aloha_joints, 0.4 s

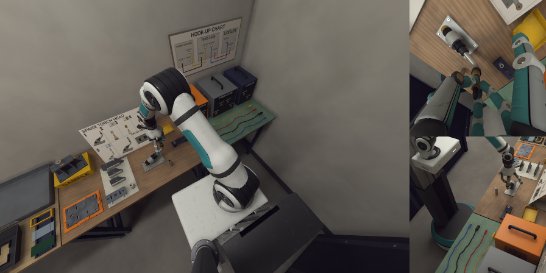R joints -19 44 97 0 38 115, 591 179 217, 0 0 -100, -11 -99 0, 8, tips 0 -11 145, 95 -31 142, 6 8 146, -8 12 147, -95 -31 143. Torso joints 892. Base. Camera 7 153 1006, 49 -27 -83, -48 -88 0
[-0.326, 0.775, 1.697, -0.002, 0.666, 2.007, 0.05, 0.000, -0.011, 0.145, 0.095, -0.031, 0.142, 0.006, 0.008, 0.146, -0.008, 0.012, 0.147, -0.095, -0.031, 0.143, 0.892, 0.000, 0.000, 0.000]

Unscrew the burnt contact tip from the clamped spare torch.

[-0.329, 0.770, 1.705, -0.001, 0.664, 2.007, 0.06, 0.000, -0.012, 0.145, 0.093, -0.030, 0.143, 0.007, 0.009, 0.146, -0.008, 0.013, 0.147, -0.096, -0.031, 0.143, 0.892, 0.000, 0.000, 0.000]
